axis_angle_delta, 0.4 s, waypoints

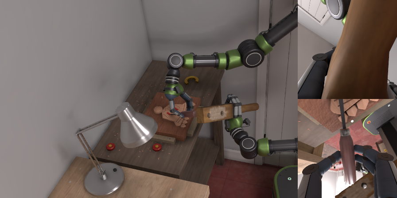R 679 37 136, -38 39 -84, -72 -69 0, 22, tips 0 -19 145, 12 20 145, -12 20 146. L 478 17 200, 9 -70 71, 63 -51 -58, 0, tips 0 1 142, 12 -2 144, -12 -7 142. Base. Camera 516 1301 1275, 19 -76 -63, -98 -11 -16

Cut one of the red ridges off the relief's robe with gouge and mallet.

right position: 0.2 0.0 -0.1; rotation: -0.75 0.44 -0.50 0.2; gripper: 0.7; thumb: 0.0 2.4 -1.1; index: 0.0 -2.0 -0.8; middle: 0.0 -2.0 -0.8
left position: 2.5 -2.1 -1.9; rotation: -0.04 0.61 -0.79 18.9; thumb: 0.0 -1.8 -1.2; index: 0.0 1.6 -0.7; middle: 0.0 0.6 -0.3
base: 0.0 0.0 0.1
